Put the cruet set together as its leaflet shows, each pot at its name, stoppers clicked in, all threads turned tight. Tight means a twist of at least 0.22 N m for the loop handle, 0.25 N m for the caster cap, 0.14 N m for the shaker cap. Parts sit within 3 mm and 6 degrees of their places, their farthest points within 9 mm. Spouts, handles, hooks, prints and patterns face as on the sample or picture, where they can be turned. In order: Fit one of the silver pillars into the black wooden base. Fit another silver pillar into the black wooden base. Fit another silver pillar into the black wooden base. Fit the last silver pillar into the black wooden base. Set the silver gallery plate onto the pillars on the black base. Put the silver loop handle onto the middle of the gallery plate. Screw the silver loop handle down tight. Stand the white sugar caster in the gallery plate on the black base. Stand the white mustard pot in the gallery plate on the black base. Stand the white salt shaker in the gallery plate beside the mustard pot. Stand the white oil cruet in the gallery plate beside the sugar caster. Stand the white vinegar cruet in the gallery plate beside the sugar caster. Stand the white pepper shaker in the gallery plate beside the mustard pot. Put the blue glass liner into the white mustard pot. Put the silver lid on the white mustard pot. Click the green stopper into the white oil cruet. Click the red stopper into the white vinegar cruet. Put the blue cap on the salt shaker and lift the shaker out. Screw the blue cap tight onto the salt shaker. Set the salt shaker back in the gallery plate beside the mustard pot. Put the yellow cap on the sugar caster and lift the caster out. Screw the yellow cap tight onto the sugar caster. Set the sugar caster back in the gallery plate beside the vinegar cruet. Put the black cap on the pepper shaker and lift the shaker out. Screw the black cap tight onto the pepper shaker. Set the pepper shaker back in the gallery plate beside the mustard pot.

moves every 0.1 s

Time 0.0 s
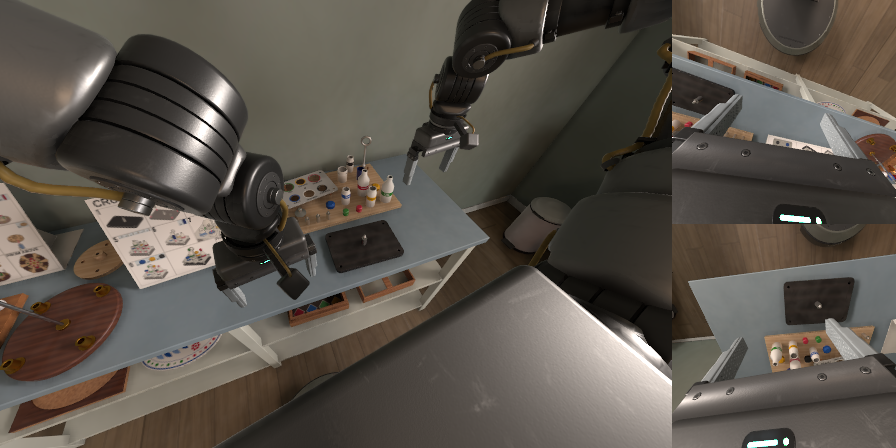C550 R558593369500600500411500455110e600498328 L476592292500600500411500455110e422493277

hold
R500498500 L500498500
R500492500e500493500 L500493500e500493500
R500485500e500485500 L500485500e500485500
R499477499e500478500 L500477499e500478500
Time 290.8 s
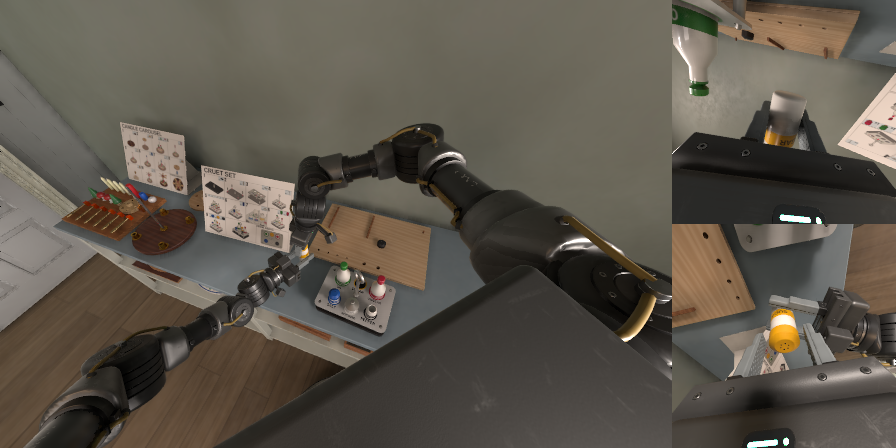C550 R472656357478597505477500403053e544568356 L476669361567514573426500568036e408620264

R499500499500442500500e498487501
R500500499500443500500
R500499499500442500500
R500500499500443500500e474484497
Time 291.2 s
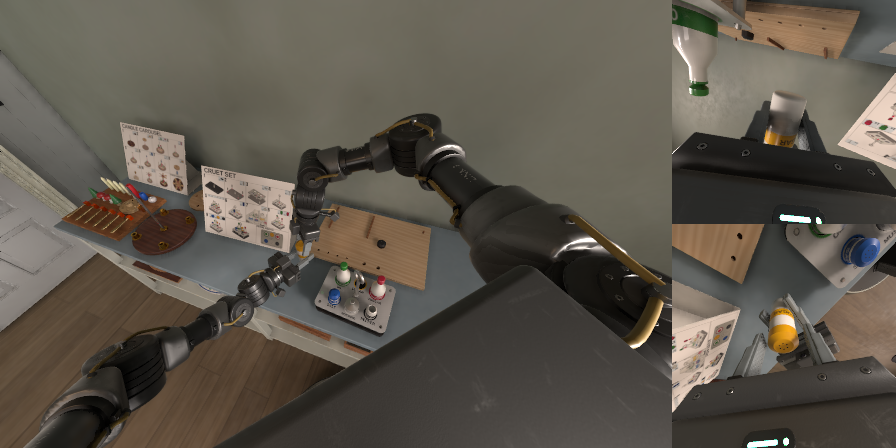C550 R472657356481597488552500414053e541564357 L476669361567514573426500568036e408620264

R500500500501442501500
R501500500501442500500
R501499499500442500500
R501499499500443500500e458482487
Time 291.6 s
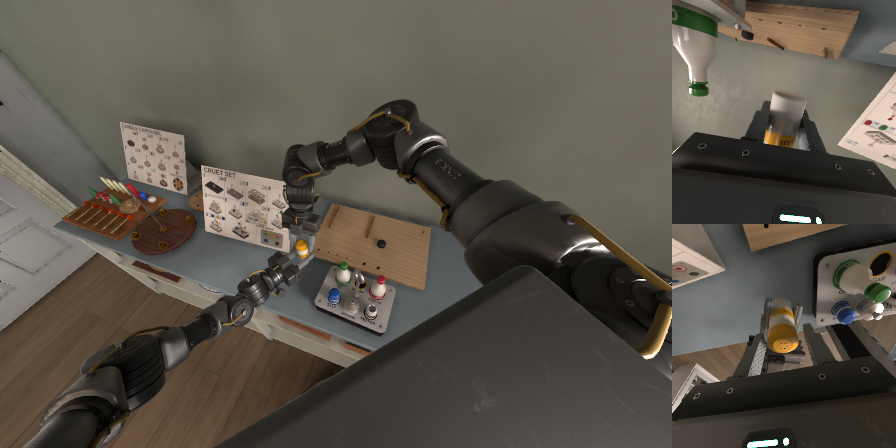C550 R473656356494597478597500476053e528557354 L476669361567514573426500568036e408620264

R501500500500442500500e459486485 Le500499500
R501500501501442500500e464496486
R501500500501442500500e472504487
R500499500500442500500e475503487
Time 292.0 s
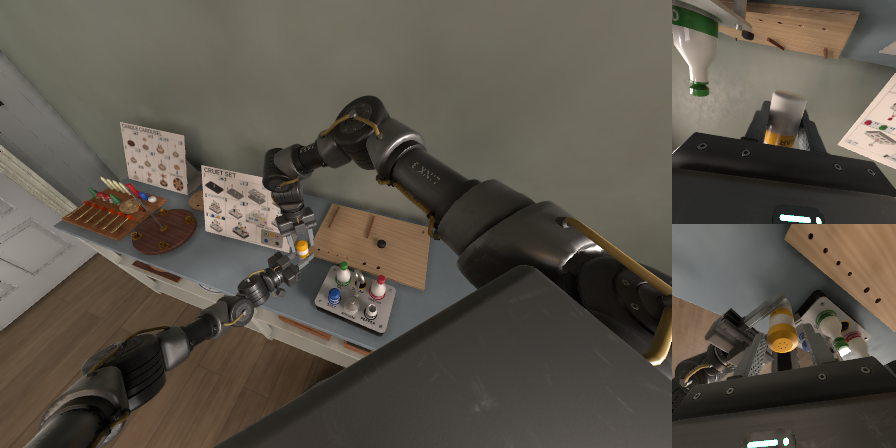C550 R473656356511598481586500552053e514554349 L476669361567514573426500568036e408620264

R500500500500442500500e478499488
R501500500501443500500e484496491
R501499500501442500500e489494493 Le500500499
R501500500500442499500e492495496
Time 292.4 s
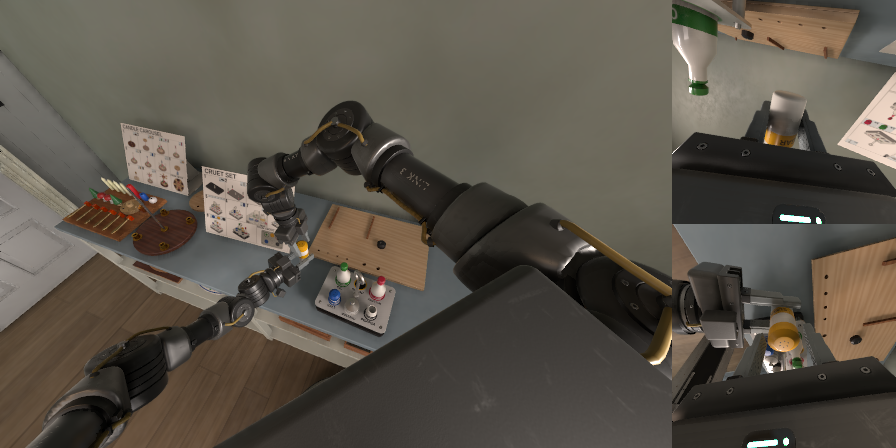C550 R473657356520598493533500594053e507554345 L476670361567514573426500568036e409620264

R501501501500443499500e498497500
R499499501500443500500
R499500500500443500500e507492505
R500499500500443500500e513494508
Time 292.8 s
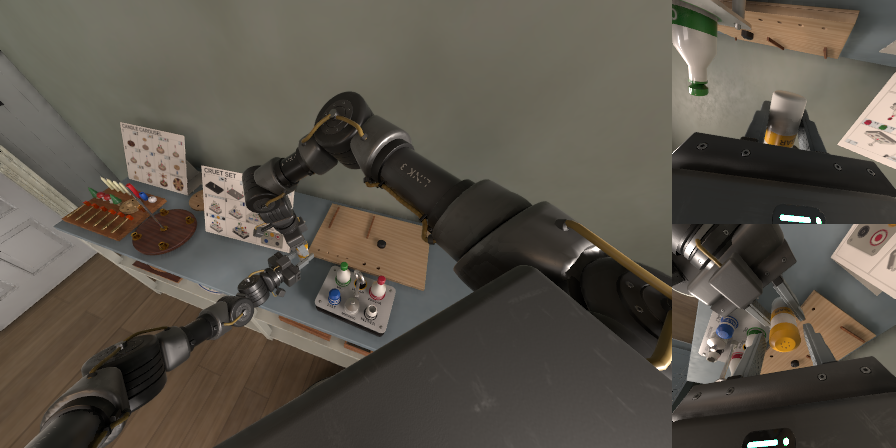C550 R473657357520597510456500590053e507551345 L476669361567514573426500568036e409620264

R501500500500443500500e522502513
R500500500500445500500e522499512
R500501500500452500500
R499499500500463500460
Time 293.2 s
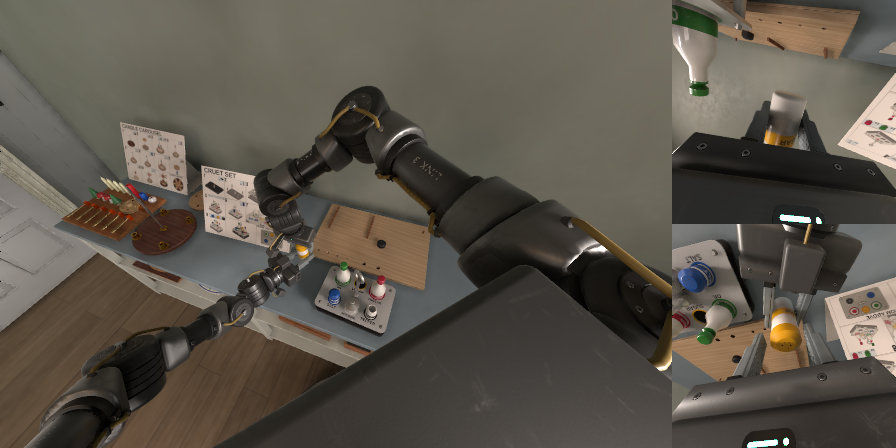C550 R473657357506597522404500528053e515550349 L476669361567514573426500568036e408620264

R499499499500479500460
R500499500500492500460
R500500500500499500460
R501500500500500500490
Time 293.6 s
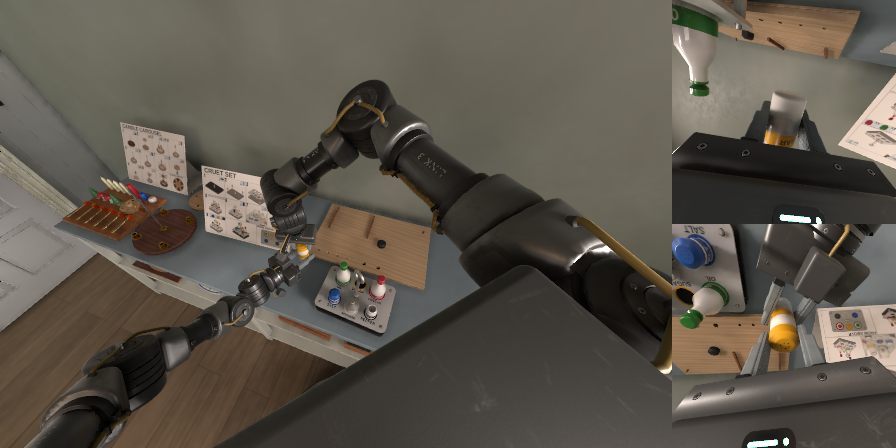C550 R473656357501597523400499510038e517548350 L476669361567514573426500568036e408620264

R501500500500500500490
R501500500500500499490
hold
hold
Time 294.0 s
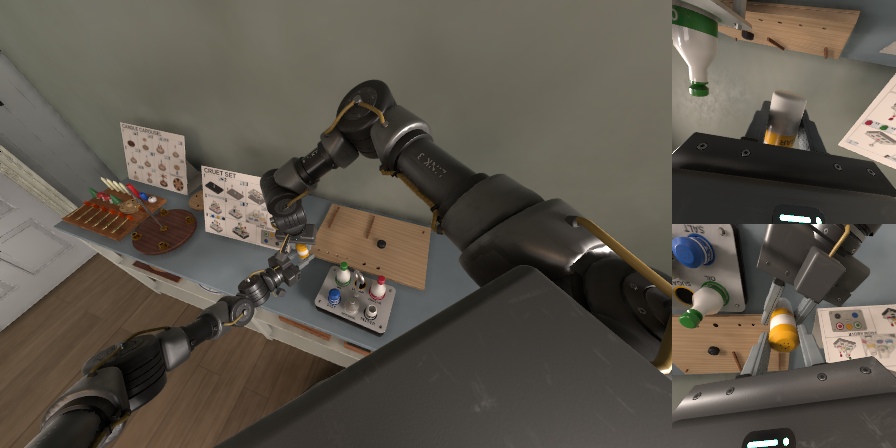C550 R472656357501597523400499509038e516548350 L476669361567514573426500568036e408620264

R501500500500501500500
hold
hold
hold
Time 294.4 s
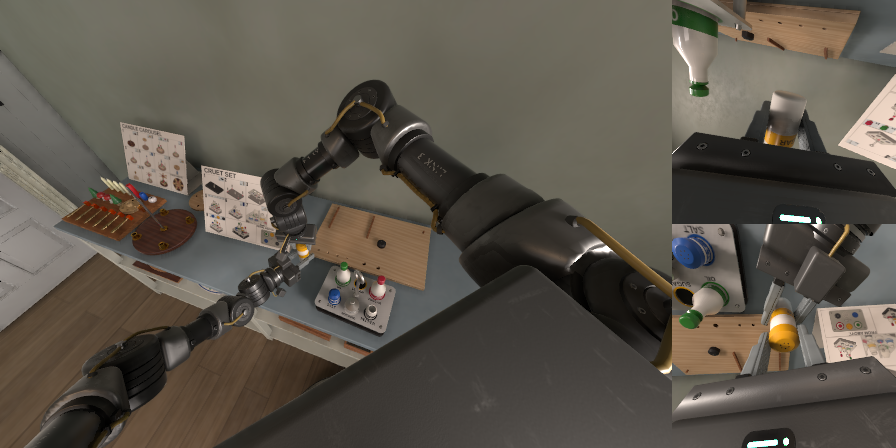C550 R472656357501597522400499510038e517548350 L476669361567514573427500568036e408620264

R501500499500512499500
R501500499500526499500
R501500500500542500500
R501500500500553500500
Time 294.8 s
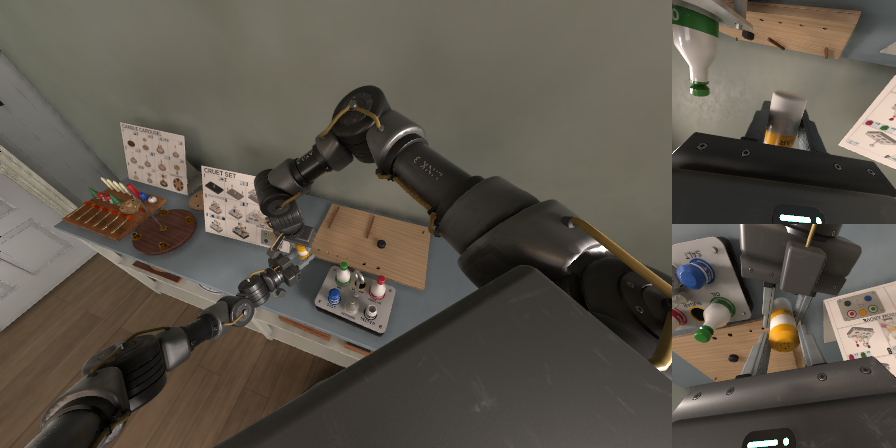C550 R473656357508597521408499539038e514551349 L476669361567514573426500568036e408620264

R501501500500558500500
R501501499499560500500
R502500499499560500500e490511495
R501500499500559500500e491503494
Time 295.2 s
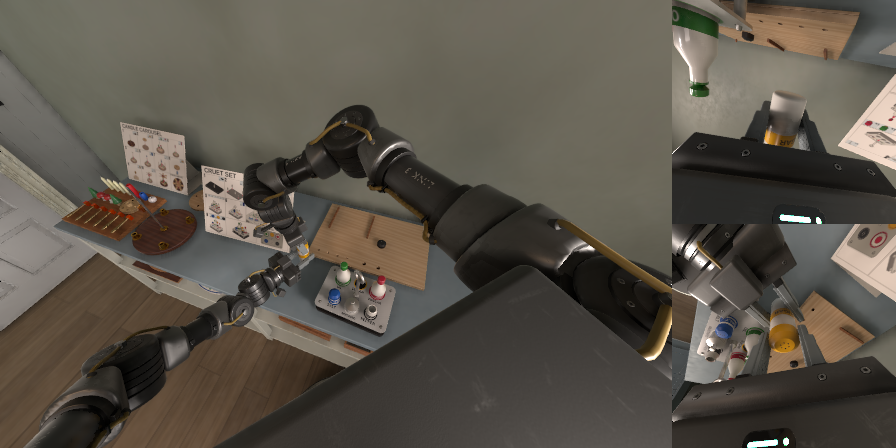C550 R473657357520598510455500589038e510557346 L477669361567515573426500568036e408620264

R501500499500559500500
R500500499500559500500e501505500
R501500499500559500500
R501500499500558500500e514503506
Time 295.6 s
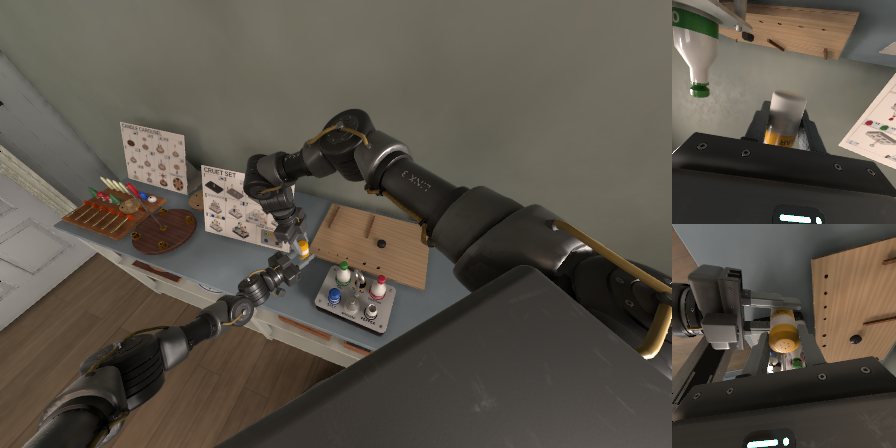C550 R473656357520597491543500590038e509558346 L477669361567514573427499568036e408619264

R500500499500559501500
R500500499500559501500e526504514
R500500498500559501500
R500500499500559501500
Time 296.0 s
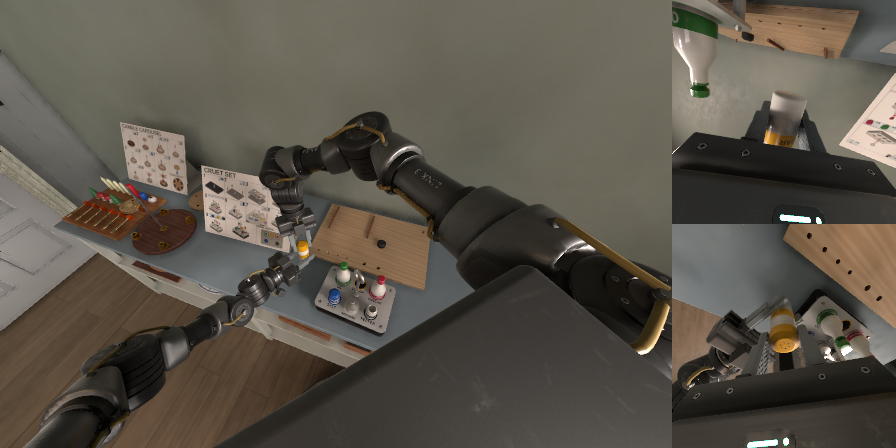C550 R473657356507597479595500531038e519561350 L476669361567514573427499568036e408620264

R500500499500558501500
R499500500500560501500
R499500500500559501500
R499500500500559501500e538517506
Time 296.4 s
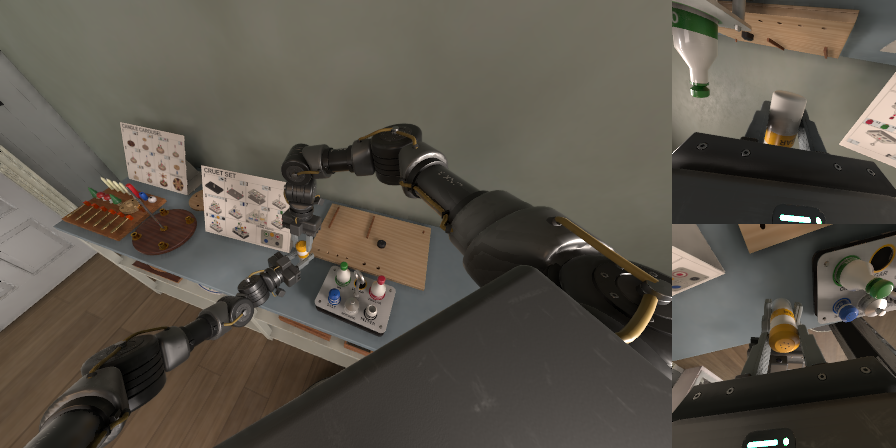C550 R472657356490597480589500454038e534569354 L476669360567514573427499568036e408620264

R500500500500559501500
R500500500500559500500
R500500500501559500500
R500500500501558500500
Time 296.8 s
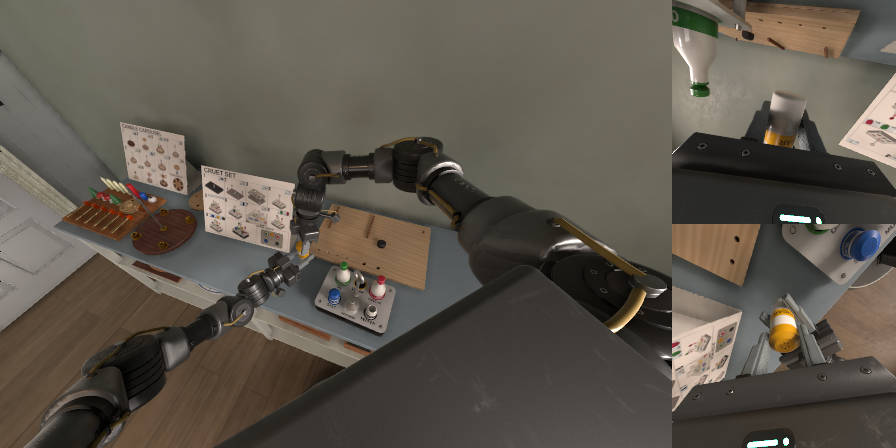C550 R472657356479597493528499404038e545575355 L476669361567513573427499568036e408620264

R500500501501550501500
R500500501500538501500
R500500501500523500500
hold
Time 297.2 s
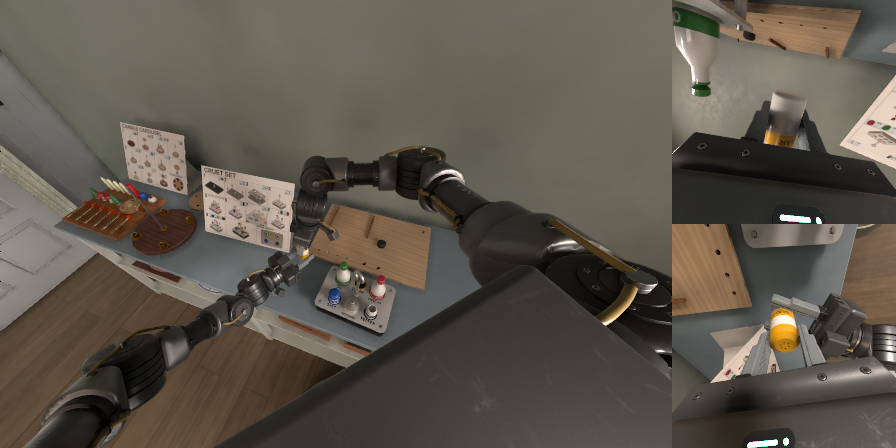C550 R472657356478597504477499403038e547579354 L476669360569514571428499569036e408619264

hold
R500500501501503500500
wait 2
L499500501499497500526
R500500500
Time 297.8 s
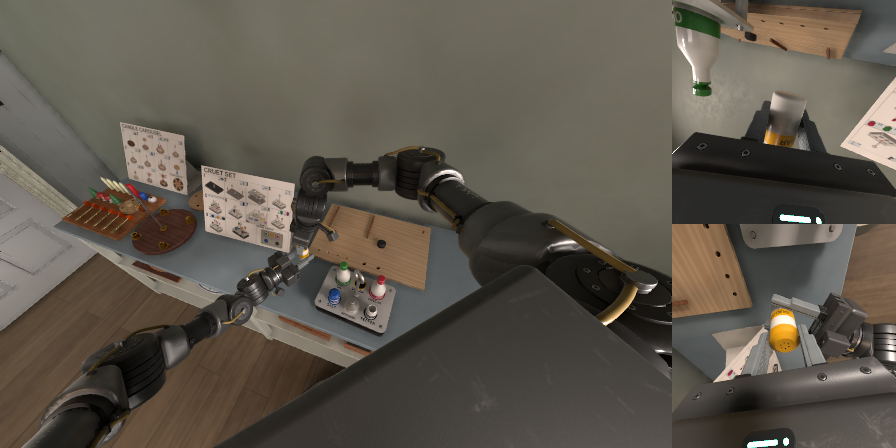C550 R472657357478597505476499403038e547579354 L476669361569514571428499570036e408619264

Re499497501
L500500500
hold
hold
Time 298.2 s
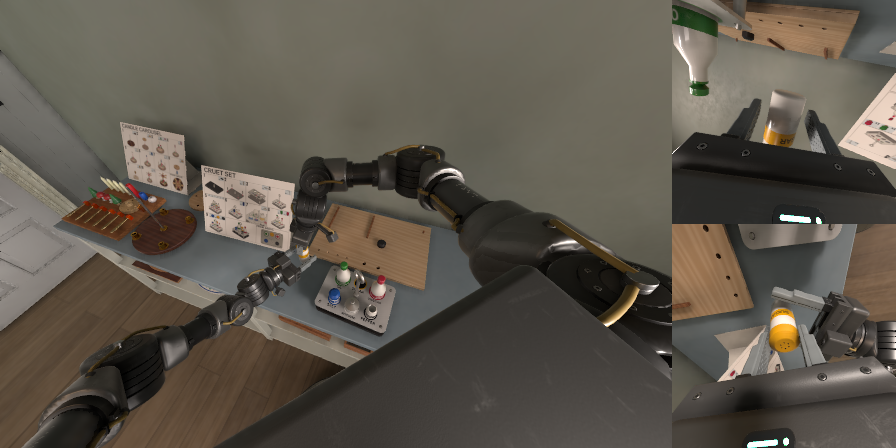C550 R472657357478597506474500404038e547579354 L476669361567514572427500568062e408619264

hold
hold
R500493500e500492502
R501486499e500481505
R501479499e500471507
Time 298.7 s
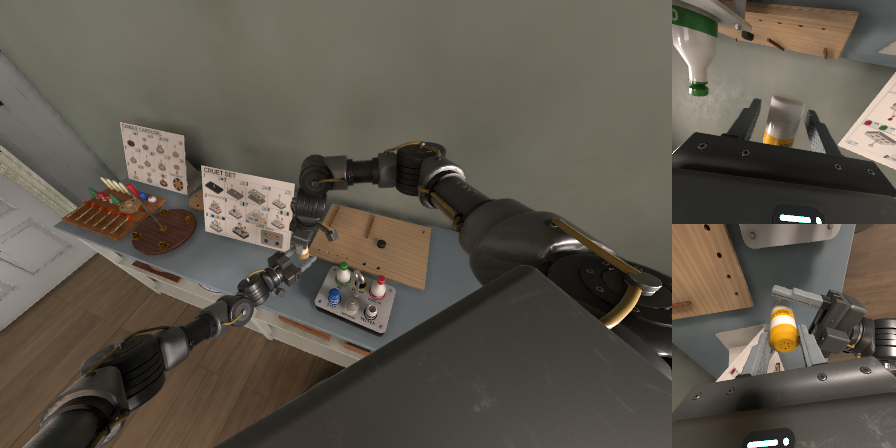C550 R472655357478597506474500404038e547576355 L476669361567514573427500568062e408619264

R501475498e498471506
R503470499500499500500e501471505
R507469498500498500500e505468505
R518473494500494500500e517471505
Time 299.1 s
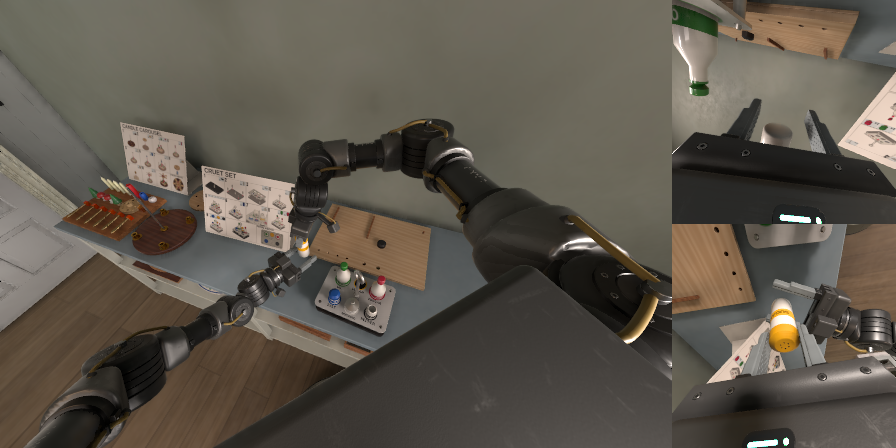C550 R474644356478597506475500403038e548564357 L476669361567514573427500568062e408620264

R530479490500490500500e530478504
R543485487499486500500
R552489484499484500500
R556492483500482500500
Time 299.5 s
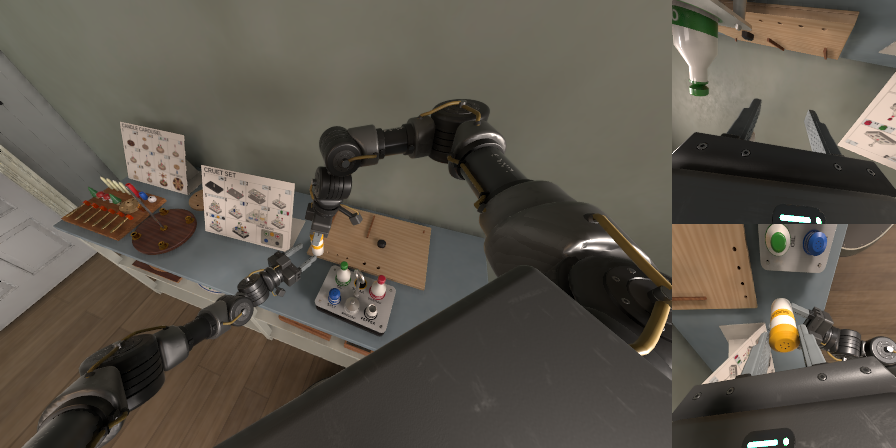C550 R489637351477597502491500400038e563557358 L476669361567514573427500568062e408619264

R555495482500482500500
R552502483500483499500
R546510485500484499500
R539520487500487499500
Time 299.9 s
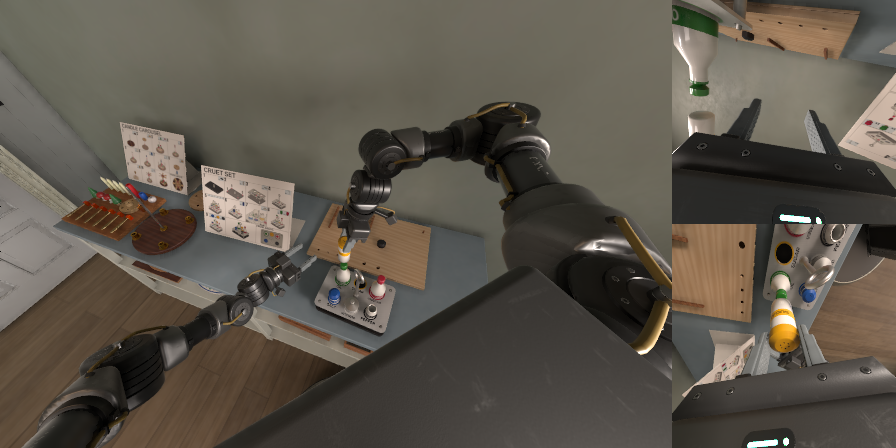C550 R509637345477597497515501401038e583558355 L476669361567514573427500568062e407619264

R533529490499489500500
R525535492500492500500
R519539494500494500500
R512539496500496500500
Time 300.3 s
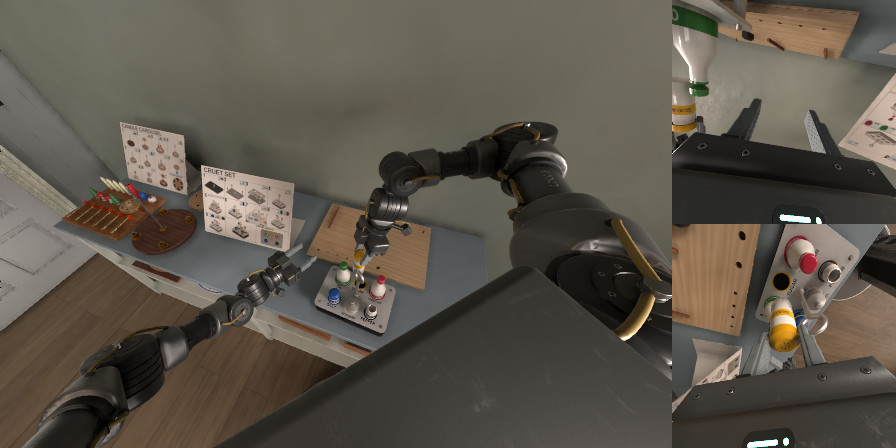C550 R519648342478597494526500403038e593565350 L476669361567514573427500568062e407619264

R508538498
R504536499500499500500
R502535499
R501528499
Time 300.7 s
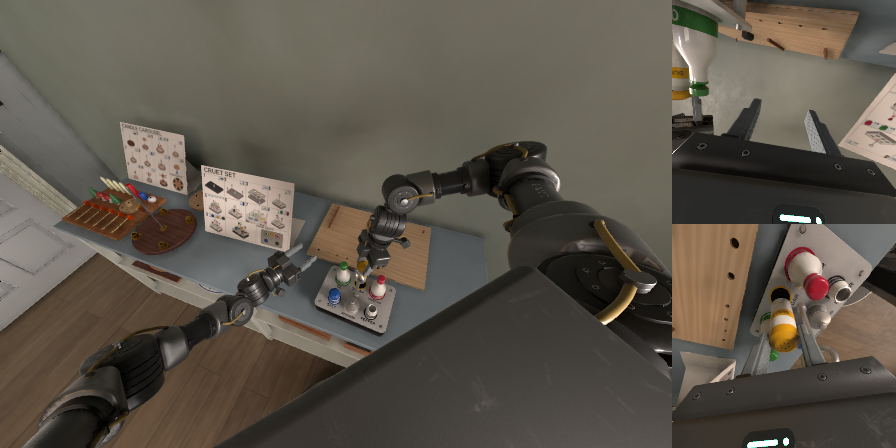C550 R522664341478597493529500404038e594574348 L476669361567514573427500568062e408619264

R500520499
R500510500
hold
hold
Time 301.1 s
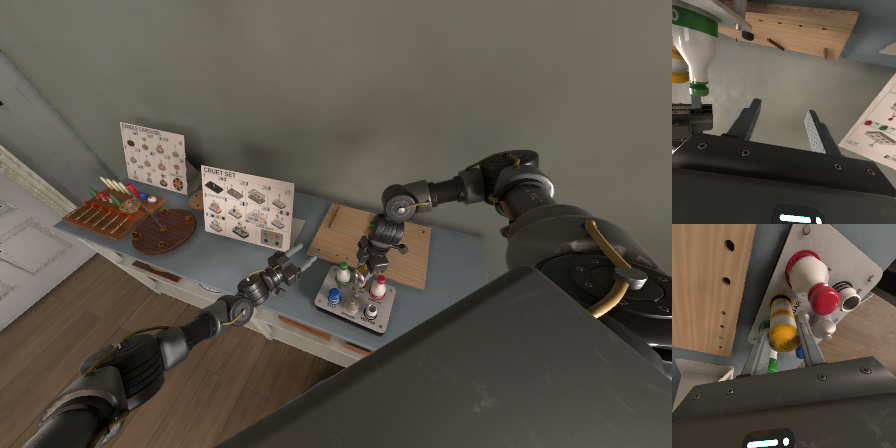C550 R522671341478597493529500404038e593578347 L476669361567514573427500568062e408619264

hold
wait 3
R500504500500499500500
R501509501
R501517501500499500500
